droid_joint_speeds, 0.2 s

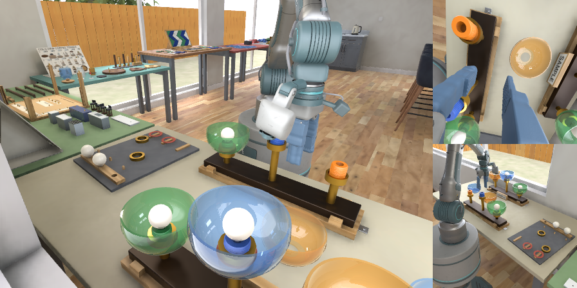R joints -56 23 101 0 56 125, 331 435 197, 1 0 -100, 93 36 1, 53. Torso joints 119. Base. Camera 737 805 484, -43 -79 -44, -88 47 1

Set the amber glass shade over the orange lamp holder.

[-0.18, 0.46, -0.25, 0.00, -0.22, 0.18, 0.41, 0.000, 0.000, 0.000, 0.00]
